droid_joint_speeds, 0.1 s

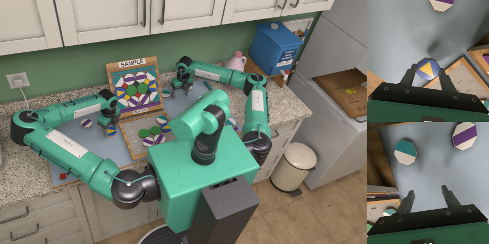R joints 89 37 -94 81 -90 85 -140, 684 -233 80, -1 0 -100, 7 -100 0, 68. L joints 105 42 -115 109 95 -73 99, 553 197 81, 0 1 -100, 58 -81 -1, 55. Torso joints 651. Base. Camera -412 373 1207, 59 -35 -73, -41 -91 11

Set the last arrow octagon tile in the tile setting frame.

[-0.03, -0.18, 0.02, -0.95, 0.05, -0.01, 0.07, 0.38, -0.09, -0.42, 0.04, 0.05, -0.01, 0.13, 0.88, 0.58, 0.021, 0.000, 0.000, 0.00]
